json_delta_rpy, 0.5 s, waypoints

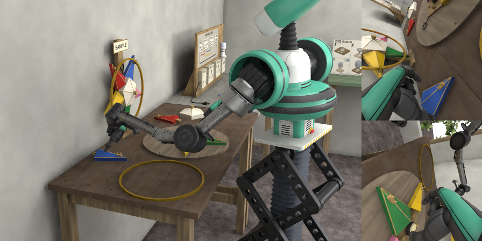R 410 -47 94, 61 22 -76, -35 94 -1, 45, tips 16 6 124, 15 88 126, 7 43 74, -9 40 66, -21 39 59. L 625 342 72, 43 18 -89, -37 93 1, 56, tips 15 2 124, 15 -95 125, 6 -44 74, -10 -40 66, -21 -39 60. Base. Camera -601 1357 720, 61 -73 -33, -77 -64 0

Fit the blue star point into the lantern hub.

{"right": {"position": {"x": -0.1, "y": 0.0, "z": 0.0}, "grip": 0.46, "thumb": {"thumb_x": 0.0, "thumb_y": 0.1, "thumb_z": 0.0}, "index": {"index_x": 0.0, "index_y": 0.2, "index_z": 0.0}, "middle": {"middle_x": 0.0, "middle_y": 0.0, "middle_z": 0.1}, "ring": {"ring_x": 0.0, "ring_y": 0.0, "ring_z": 0.1}, "little": {"little_x": 0.2, "little_y": 0.0, "little_z": 0.1}}, "left": {"position": {"x": 25.5, "y": 8.9, "z": -25.2}, "rotation": {"roll": 0.1, "pitch": -0.2, "yaw": 0.1}, "grip": 0.46, "thumb": {"thumb_x": -0.1, "thumb_y": -6.8, "thumb_z": 0.2}, "index": {"index_x": 0.0, "index_y": 7.2, "index_z": 0.6}, "middle": {"middle_x": 0.0, "middle_y": 0.0, "middle_z": -1.0}, "ring": {"ring_x": 0.0, "ring_y": -0.1, "ring_z": -1.1}, "little": {"little_x": 0.2, "little_y": -0.5, "little_z": -1.0}}, "base": {"forward": 0.0, "left": 0.1, "turn_left": 0.0}}
